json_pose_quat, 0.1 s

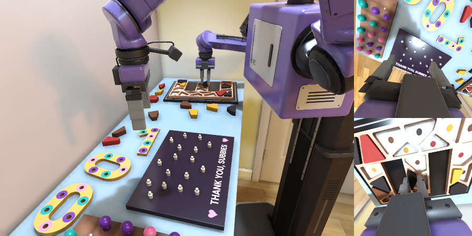R 228 -495 63, 0 0 -100, 98 -21 0, 22. L 461 167 233, 0 0 -100, 0 -100 0, 94. Base. Camera 369 630 473, 2 -87 -49, -100 1 -6
{"right": {"position": [0.228, -0.495, 0.063], "rotation": [0.001, 0.779, 0.628, 0.002], "gripper": 0.022}, "left": {"position": [0.461, 0.167, 0.233], "rotation": [0.000, 1.000, 0.000, 0.000], "gripper": 0.094}, "base": [0.000, 0.000, 0.000]}

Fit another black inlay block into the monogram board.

{"right": {"position": [0.227, -0.495, 0.061], "rotation": [0.007, 0.779, 0.628, -0.005], "gripper": 0.000}}
